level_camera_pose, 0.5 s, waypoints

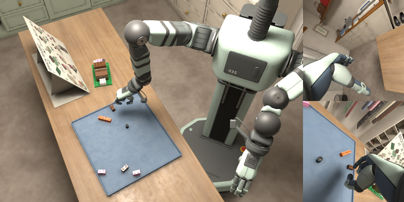R -125 1198 825, 1 100 0, -100 1 -5, 10, tips 14 23 90, 15 56 91, 6 36 62, -8 33 55. L 268 890 344, 0 100 0, 41 0 91, 81, tips 13 10 103, 18 -89 104, 3 -89 105, -11 -90 102. Base. Camera 1280, 0 82 58, 100 0 0
R469800456501600500400501495010t500500500i500500500m500500500r500500500 L567723336500600500541500591081t500500500i500500500m500500500r500500500 B500500500

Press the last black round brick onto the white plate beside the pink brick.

R472806435501600501403500522011t500501500i500499500
